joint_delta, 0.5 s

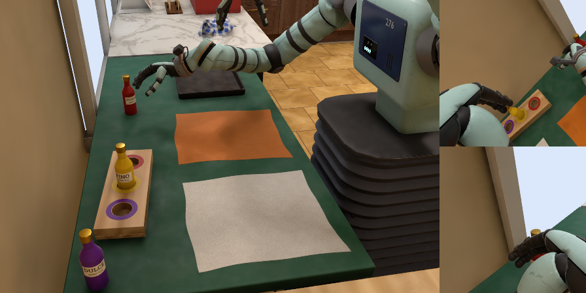R joints 36 32 -22 100 17 -82 143, 640 -237 136, 73 38 -57, 46 -89 0, 56, tips 12 5 105, 17 73 105, 3 74 105. L joints 144 36 -97 109 121 -85 125, 402 -58 353, 0 0 -100, -100 0 0, 81, tips 13 10 103, 18 -89 104, 3 -89 105. Torso joints 245. Base. Camera 596 790 604, -14 -82 -55, -99 17 0

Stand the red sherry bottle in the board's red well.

R458577582495536502504500t500500500i500500500m500501500 B500500500
